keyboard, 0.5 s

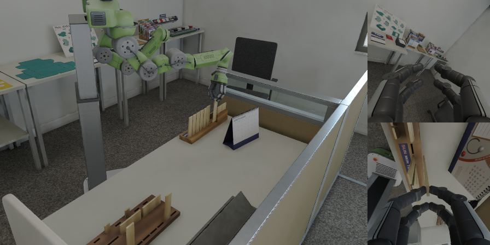R 209 719 1599, -18 90 -39, 79 -10 -61, 0, tips 18 -10 146, 18 7 146, -18 5 145, -18 -5 145. L -177 488 2213, -23 15 96, 77 -58 27, 20, tips 19 18 147, 18 -18 147, -18 -18 147, -18 18 147. Base. Camera 939, 2 48 88, 100 -4 0

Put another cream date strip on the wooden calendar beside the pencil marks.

R> a20 f27 w42 x1 thumb 0 1 -1 index 1 0 0 L> a1 x1
